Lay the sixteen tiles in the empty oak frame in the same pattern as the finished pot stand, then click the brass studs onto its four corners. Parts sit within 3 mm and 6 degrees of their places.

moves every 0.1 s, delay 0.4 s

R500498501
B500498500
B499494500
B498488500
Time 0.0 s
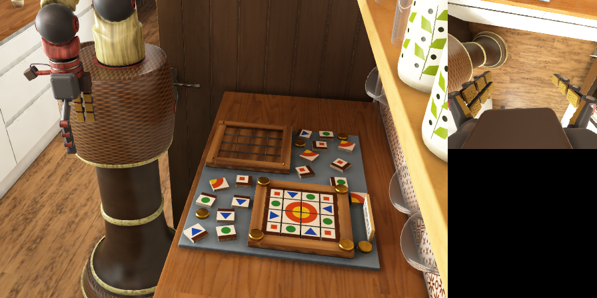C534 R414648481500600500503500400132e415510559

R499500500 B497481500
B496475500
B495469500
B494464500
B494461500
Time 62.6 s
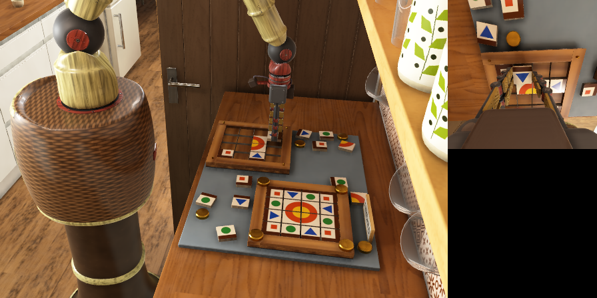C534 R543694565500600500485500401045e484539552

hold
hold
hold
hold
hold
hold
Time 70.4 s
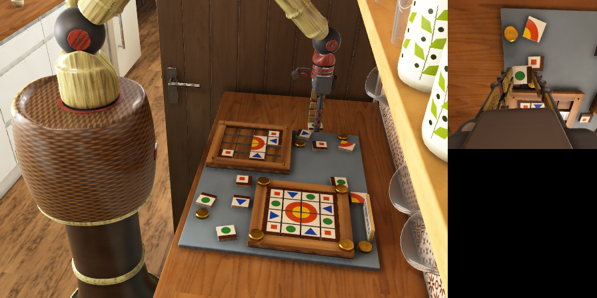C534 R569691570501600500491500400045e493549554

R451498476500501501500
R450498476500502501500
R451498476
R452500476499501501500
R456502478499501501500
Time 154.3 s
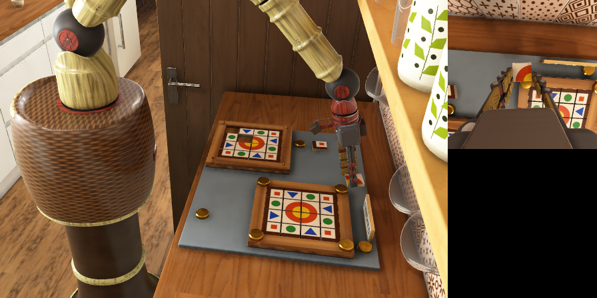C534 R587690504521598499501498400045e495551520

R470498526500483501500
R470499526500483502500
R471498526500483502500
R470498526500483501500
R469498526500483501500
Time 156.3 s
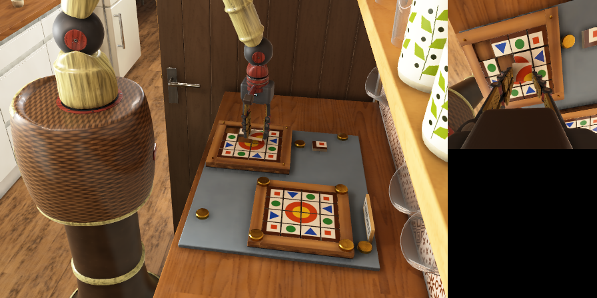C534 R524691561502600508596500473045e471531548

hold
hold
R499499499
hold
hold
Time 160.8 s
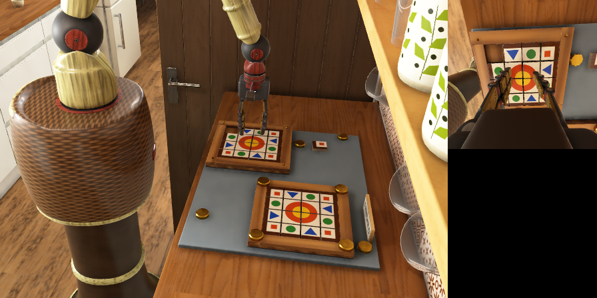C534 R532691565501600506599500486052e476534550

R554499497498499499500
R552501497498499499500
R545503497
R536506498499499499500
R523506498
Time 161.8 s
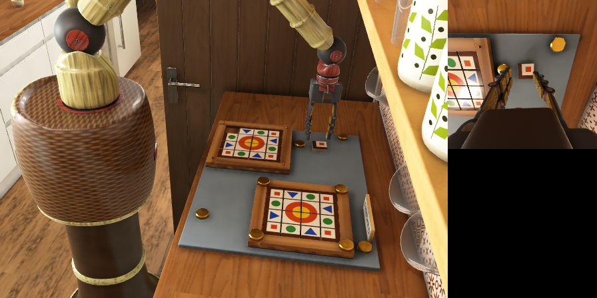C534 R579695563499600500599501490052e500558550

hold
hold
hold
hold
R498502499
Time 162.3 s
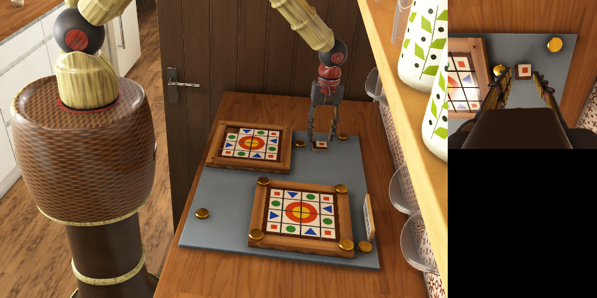C534 R580696563500600500599500490052e500559551

R499506498
R499510498
R500511498
R499509498
R498505499
hold
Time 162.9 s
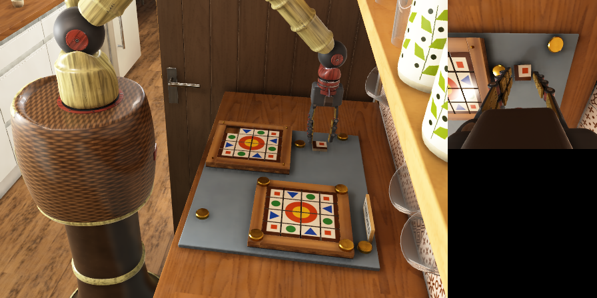C534 R580699563500600500599500490052e501561551

hold
R499498499
hold
R499498499500500500485
R499498499
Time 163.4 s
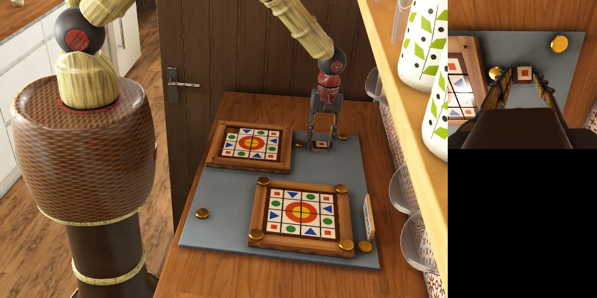C534 R580702563500600500599500490052e501563551

R499498499
hold
hold
hold
hold
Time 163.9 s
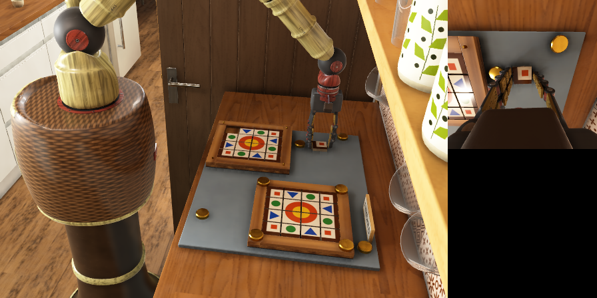C534 R580702563500600500599500490046e501563551

hold
R499497499
R499493499
R498488499
R496482499500502500500
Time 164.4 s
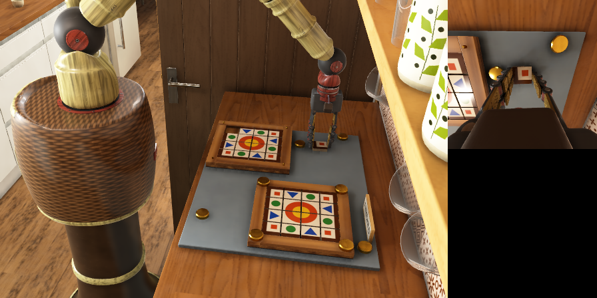C534 R580702563500600500599500490045e501563551

R493478500500504500500
R486476503500509500500
R477479505500514501500
R472486506500517501500
R470493507500518500500
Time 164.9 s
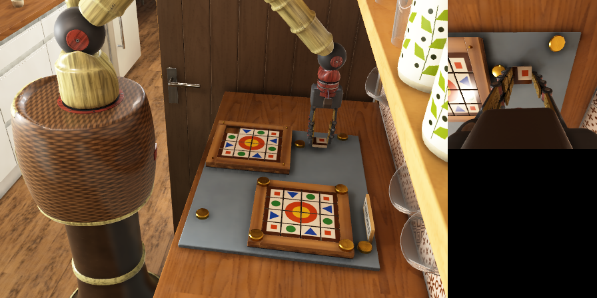C534 R578695563501600500599499485045e499558550

R469497507500519500500
R469498507500520501500
R469498506500520501500
R469498506500519501500
R469498507500519500500
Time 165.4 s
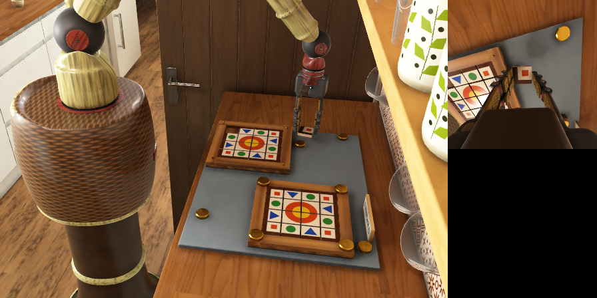C534 R565690567501600500590499457045e491547553

R468498507500519500500
R469498507501519500500
R469498507501519501500
R469498507500520501500
R469498507500520501500
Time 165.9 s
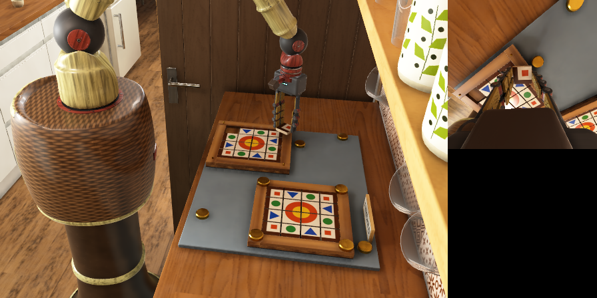C534 R548690571501600499569499427045e483540555

R469498507500519500500
R469498507500519500500
R468498507500519501500
R469499506501519501500
R470500506501520500500
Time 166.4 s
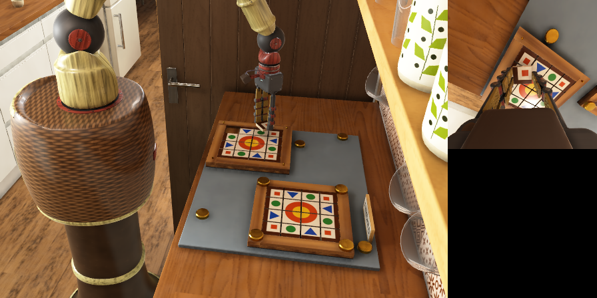C534 R532690575500600500538499408045e475535558

R469502506500520500500
R471503507500518500500
R475505506500515500500
R483506503500510501500
R490504501501506501500
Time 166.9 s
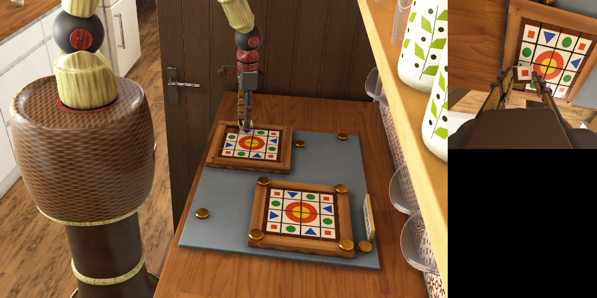C534 R514691580500600500499500400045e468531561

R496502500
hold
hold
R499498499
hold
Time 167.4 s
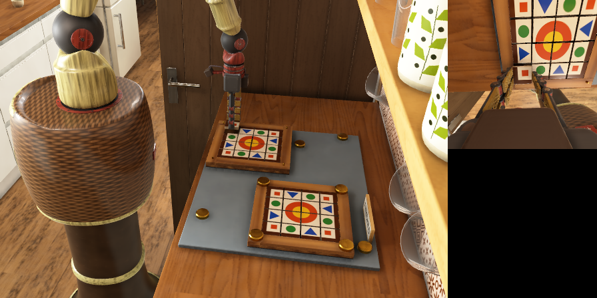C534 R508694582500600500485500401045e466531563

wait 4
R500502498
R500505498
R499506498
R499504498
R498503499
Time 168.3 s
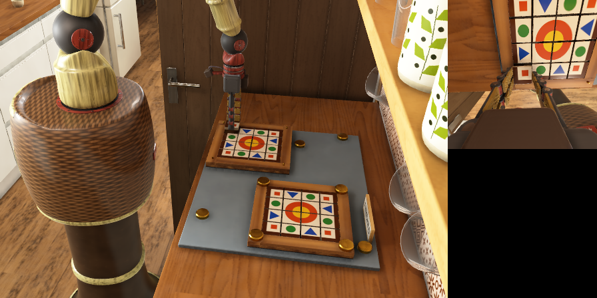C534 R508695582500600500485500401045e466532563

R498502500
hold
hold
hold
R499499499500501500510
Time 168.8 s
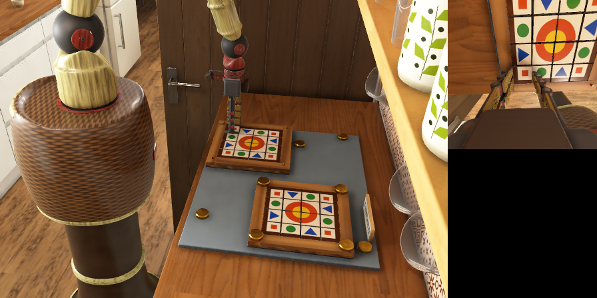C534 R508698582500600500485500401045e468534564

R499498499500501500507
hold
hold
R499499499
hold
R499498499
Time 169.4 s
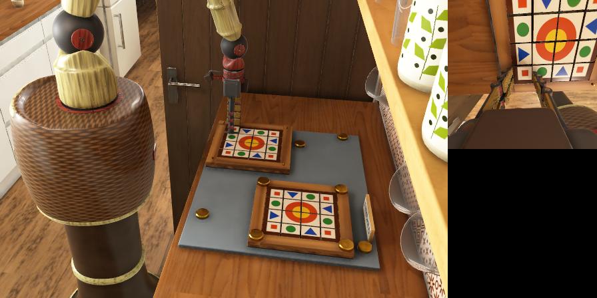C534 R508698582500600500484500401051e468534564

R499495499
R499491499
R501487498
R504485497
R512488495
R522491493500501500500
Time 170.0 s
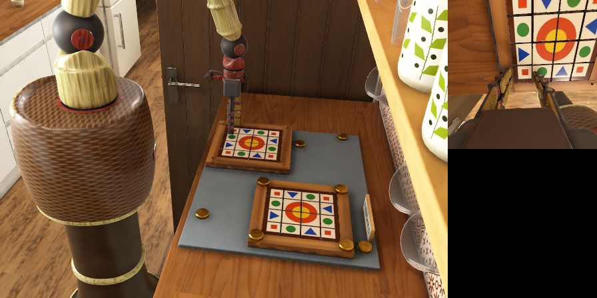C534 R508697582500600500484500401052e467533563

R534495490500502500500
R543498488500502500500
R548499486500502500500
R550498485500502499500
R550498485499503499500
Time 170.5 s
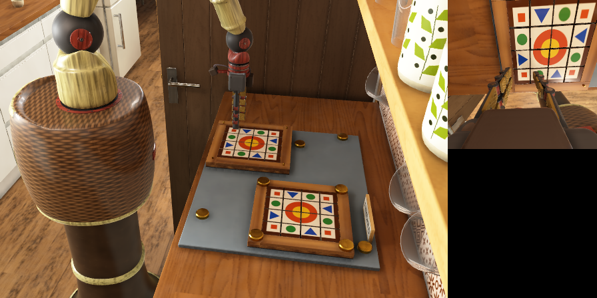C534 R518692579500600500483500401052e470532560

R549498485499503499500
R548499486500502499500
R545501487500502499500
R537504489500502499500
R527505491
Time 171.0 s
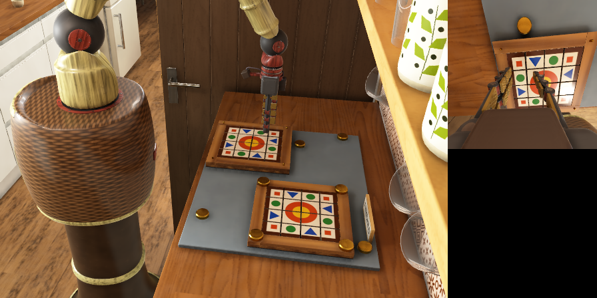C534 R545692572499600500479500402052e483540556

R515504495500501499500
R506503497
R501502498
hold
hold
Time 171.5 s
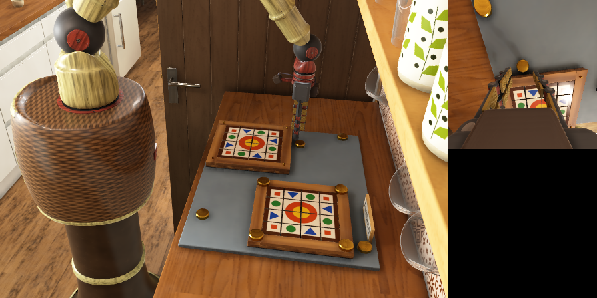C534 R564695567499600500476500403052e492549553

hold
hold
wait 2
R499500499500500499492
R499502498
R498503498500500500500
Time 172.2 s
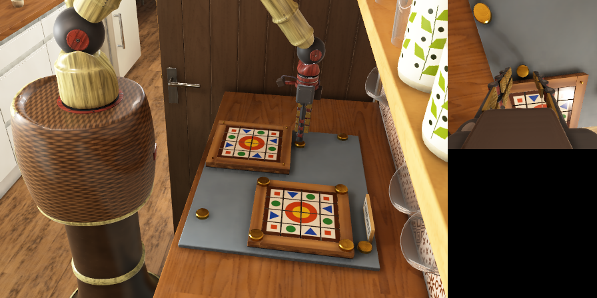C534 R564696567500600500476500403052e493550553

R499504498
R499508498
R499513499
R499512499
R499508499
hold
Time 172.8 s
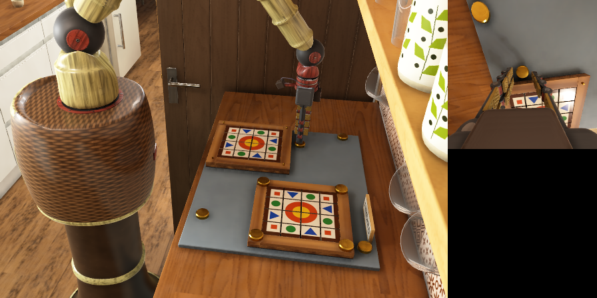C534 R564698566500600500476500403044e494552553

hold
hold
hold
R499499499500500500480
hold
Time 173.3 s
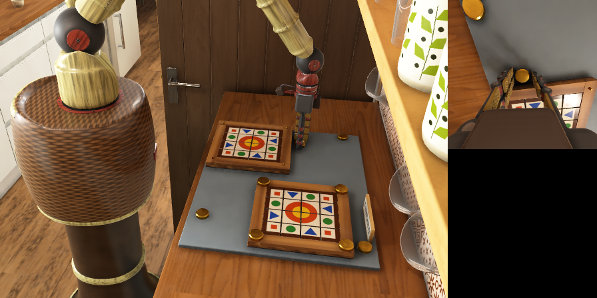C534 R564703566500600500476500403044e495555553

hold
hold
hold
hold
hold
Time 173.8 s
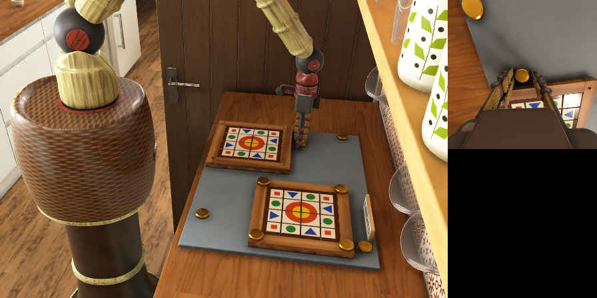C534 R564703566500600500476500403044e495556553

hold
hold
hold
R499497499
R499493499
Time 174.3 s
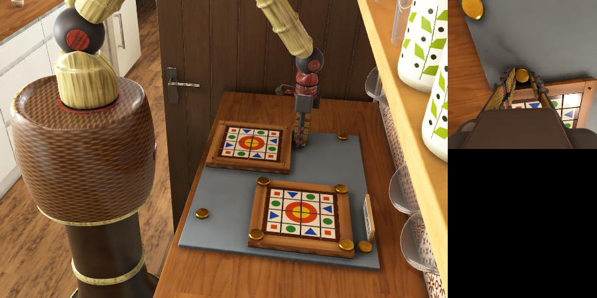C534 R564703566500600500476500403034e495555553

R499489499
R498483501
R497479504
R493479510
R489484517
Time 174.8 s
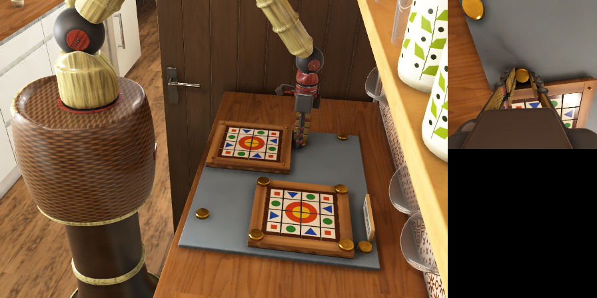C534 R564701566500600500476500403034e494554553

R486490525
R484495529
R484498526
R487499520
R492498512
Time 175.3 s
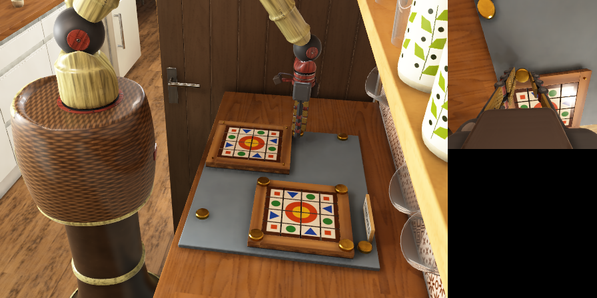C534 R561694572500600500476500403034e490548557

R495498505
hold
hold
hold
R499497500
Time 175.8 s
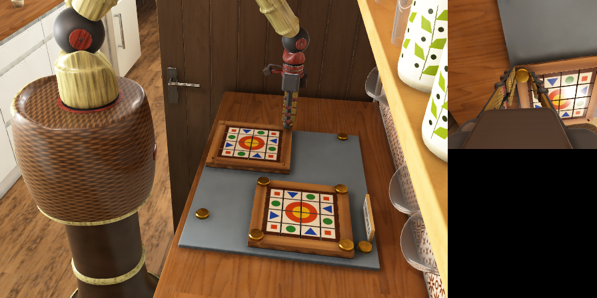C534 R555694584500600499476499403034e487547562

hold
hold
hold
R499501498
R499504498
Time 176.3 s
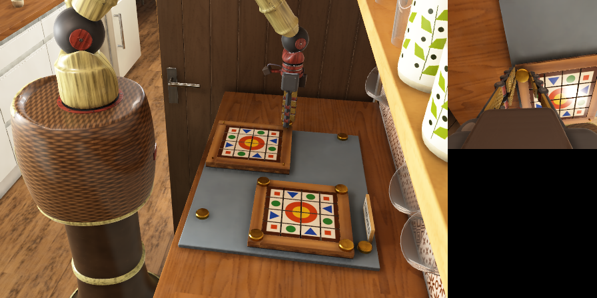C534 R555693584500600500476500403034e487547562

R499505499
R499504499
R498504499
R498503499
hold
hold
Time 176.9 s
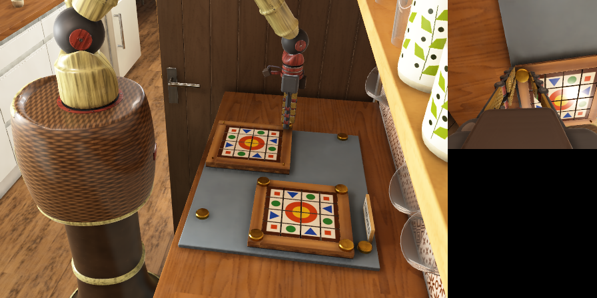C534 R555696584500600500476500403034e488548562

hold
hold
R499498500501500500510
R499498500501500500507
hold
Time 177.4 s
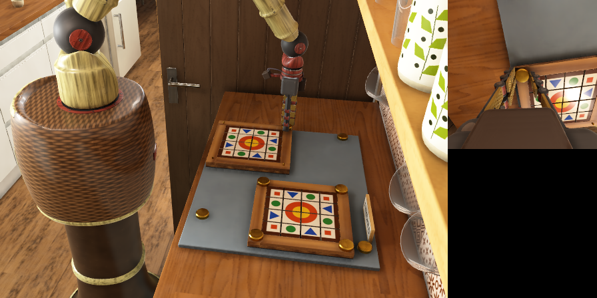C534 R555697583500600499475499403034e488549563

hold
R499498499
hold
R499497498
R499492499
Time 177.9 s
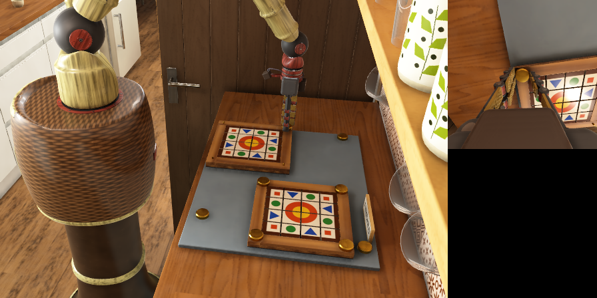C534 R555697584500600500476500403041e488549563

R499487499
R499489499
hold
R499498499
hold
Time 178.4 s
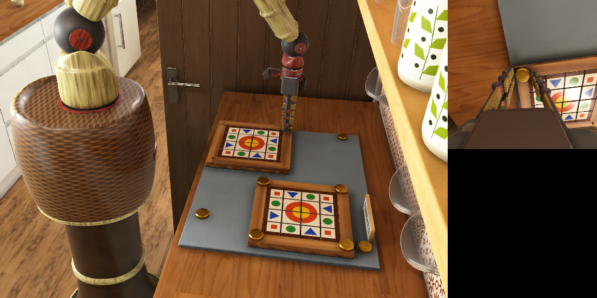C534 R555696584500600500475500403041e488547562

R499498499500500500460
hold
hold
hold
hold
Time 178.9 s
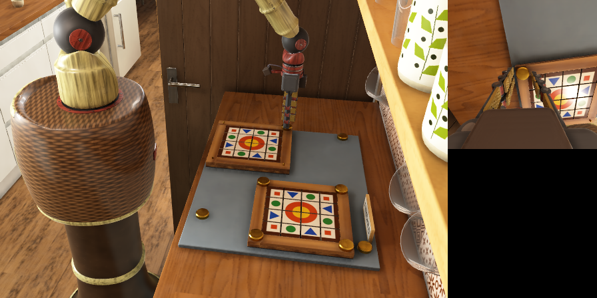C534 R555694584500600500475500403041e487547562

hold
hold
hold
hold
hold
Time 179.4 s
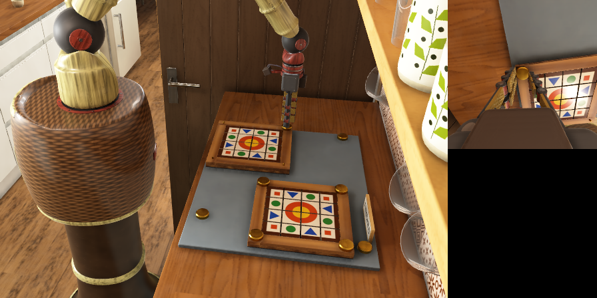C534 R555694584500600500475500403022e487547562

hold
R499502499
R499507499
R499512499
R499513499
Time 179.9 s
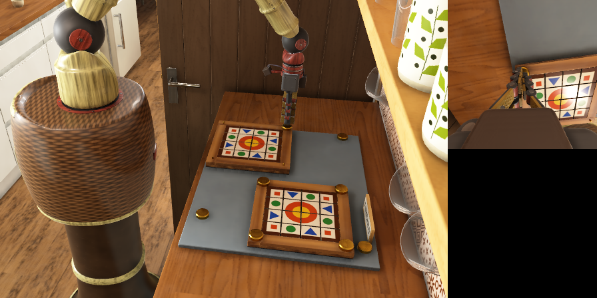C534 R555694584500600500475500403000e487547562

R499517499
R499521499
R499522499
hold
hold
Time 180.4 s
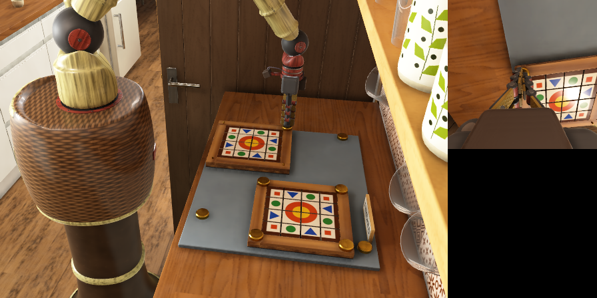C534 R555696584500600500475500403000e489549563

R498508499500500500538
R499495499
R500491499
R504489498
R509489496
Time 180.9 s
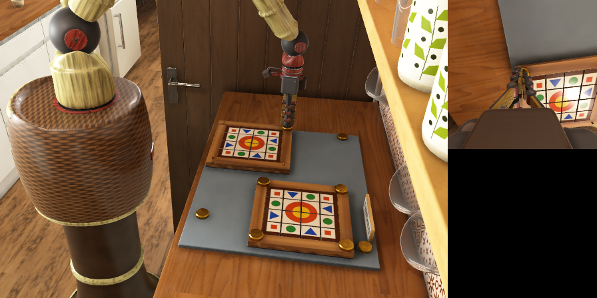C534 R555696584500600500475500403000e489550563

R520489495
R534493494500499500500
R546497494
R552499493
R553500493
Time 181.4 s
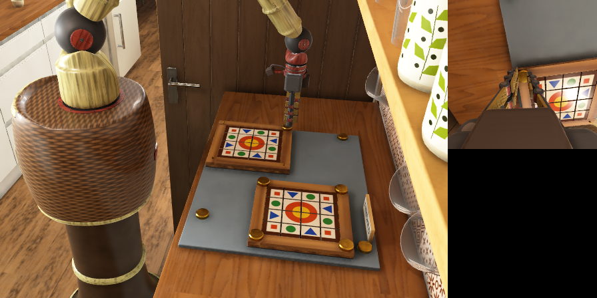C534 R560692583500600500475500403034e490548561

R551499493500499499500
R546500493
R538502494
R528505495
R516505497
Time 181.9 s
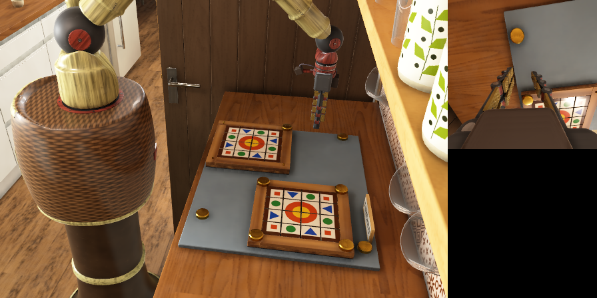C534 R585692580499600500476499403044e503565559

R507503498
R501500499
R498500499
hold
hold
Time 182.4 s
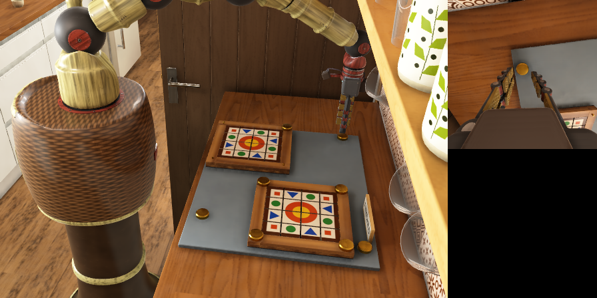C534 R602695578499600500477500403044e509579558

hold
hold
hold
hold
hold
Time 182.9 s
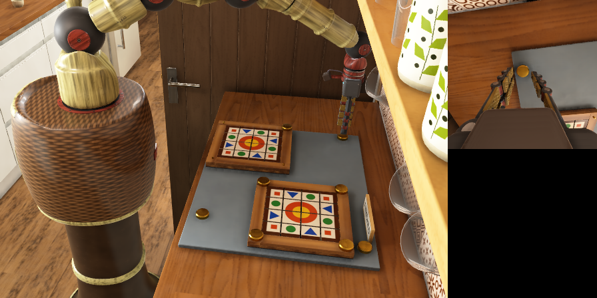C534 R602696578500600500477500403044e509579558

hold
R498498499
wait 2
R498502498
R498507497
R498512497
R499513498
R498511499
R498506499
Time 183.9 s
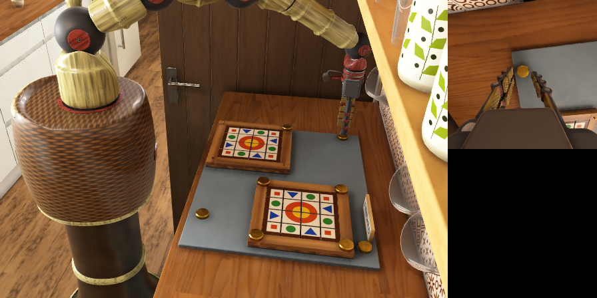C534 R602697578500600500477500403044e509580558

R498501499
hold
R498498499
hold
R499498499500499500500
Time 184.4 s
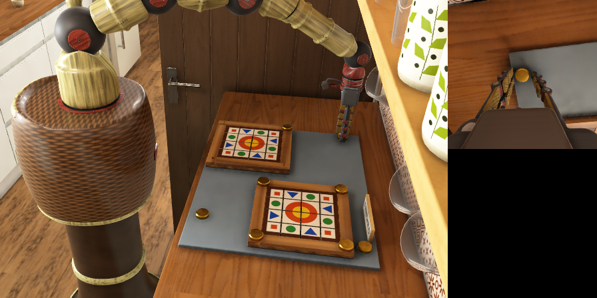C534 R602703578500600500477500403044e510584558

hold
R498498499500500500480
hold
hold
hold
hold
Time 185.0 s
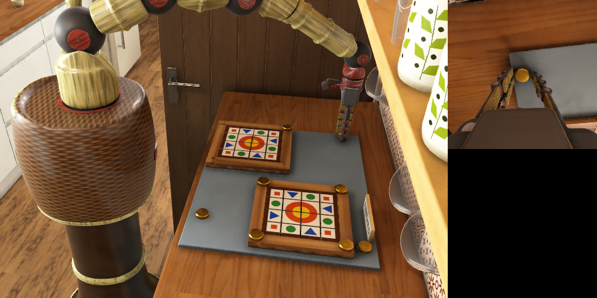C534 R602703578500600500478499402044e510584558

hold
hold
hold
hold
hold
R499495499
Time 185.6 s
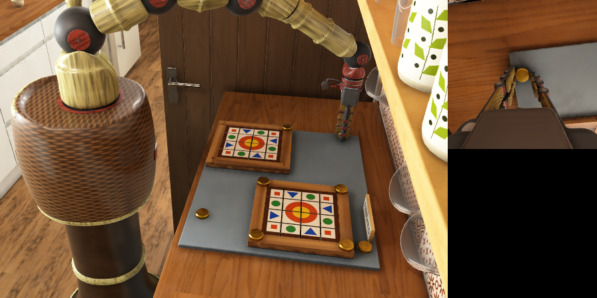C534 R602703578500600499478499403034e510584558

R499491499
R497484499
R495479499
R490476500
R480477502
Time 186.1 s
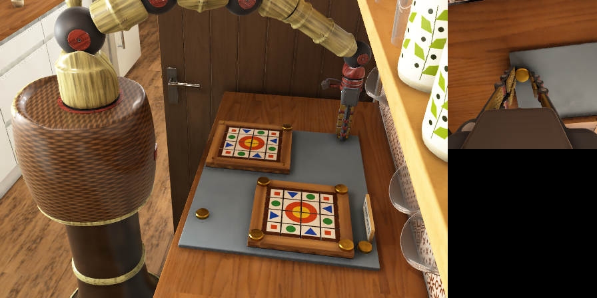C534 R602702578500600499478499403034e510583558

R469482504
R459489505
R452495505
R449497505
R448498506
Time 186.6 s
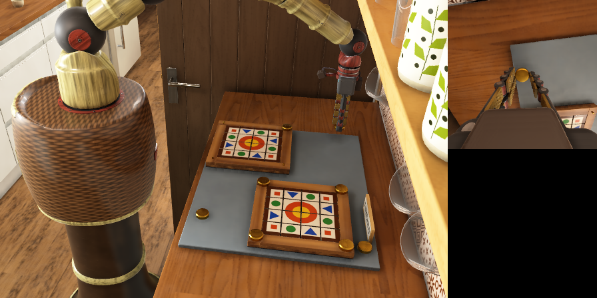C534 R594692579500600500478500402034e505568559

R448498506
R447498506
R447497506
R447497506
R447498506
